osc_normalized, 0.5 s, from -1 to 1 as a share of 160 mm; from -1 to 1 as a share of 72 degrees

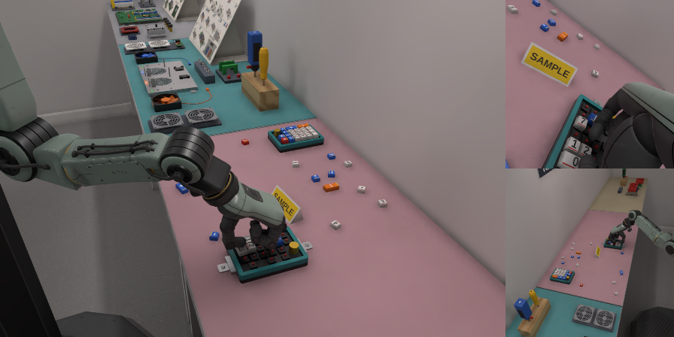R 563 -22 33, -5 -2 -100, 92 39 -6, 14, tips 22 32 129, 23 76 131, 8 54 78, -14 52 69. Base. Camera 647 -620 603, -12 83 -54, 99 14 0

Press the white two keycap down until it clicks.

[0.018, 0.004, 0.061, 0.038, -0.110, -0.006, 0.40, -0.014, -0.053, 0.034, -0.017, 0.072, 0.036, 0.000, -0.004, 0.047, 0.008, -0.011, 0.041, 0.000, 0.000, 0.000]
